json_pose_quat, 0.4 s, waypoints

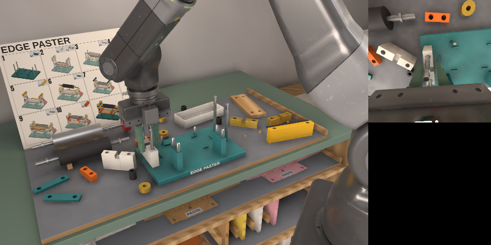R 544 -65 890, 0 1 -100, -55 -84 0, 25. Base. Camera 122 483 1319, 44 -76 -48, -87 -49 -4
{"arm": {"position": [0.544, -0.065, 0.890], "rotation": [0.002, -0.959, 0.284, 0.003], "gripper": 0.025}, "base": [0.000, 0.000, 0.000]}

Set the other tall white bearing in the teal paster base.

{"arm": {"position": [0.556, -0.055, 0.987], "rotation": [0.002, -0.980, 0.200, 0.002], "gripper": 0.028}}
